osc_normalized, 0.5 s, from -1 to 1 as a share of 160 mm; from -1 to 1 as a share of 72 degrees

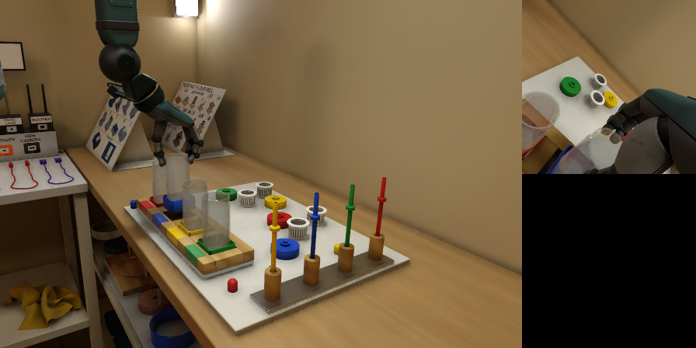R 461 35 179, 0 0 -100, 100 5 0, 46, tips 16 15 124, 21 77 126, 4 77 126. Base. Camera 137 -797 418, 53 80 -30, 84 -55 2

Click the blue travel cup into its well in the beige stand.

[0.002, 0.016, -0.188, 0.016, -0.007, -0.015, 0.34, 0.000, 0.000, 0.000, 0.000, 0.000, 0.000, 0.000, 0.000, 0.000, 0.000, 0.000, 0.000]
